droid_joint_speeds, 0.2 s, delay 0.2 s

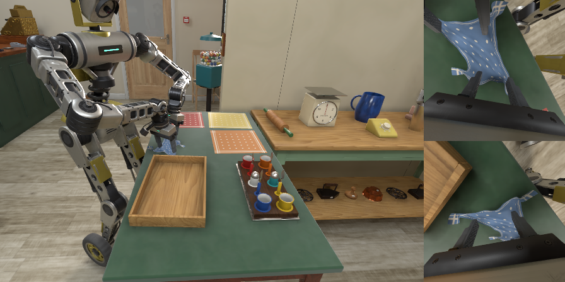R joints 60 18 -94 101 59 -71 0, 339 30 27, 2 21 -98, -100 6 0, 72. L joints 29 48 -63 123 54 -82 -40, 283 133 27, -5 -20 -98, -97 25 0, 53. Torso joints 428. Base. Camera 909 -700 543, -38 80 -46, 89 45 4

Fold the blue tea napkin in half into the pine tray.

[-0.04, -0.01, -0.03, -0.05, -0.04, 0.05, -0.02, 0.34, -0.02, -0.03, -0.02, -0.07, -0.03, 0.03, -0.01, 0.52, 0.000, 0.000, 0.000, 0.00]
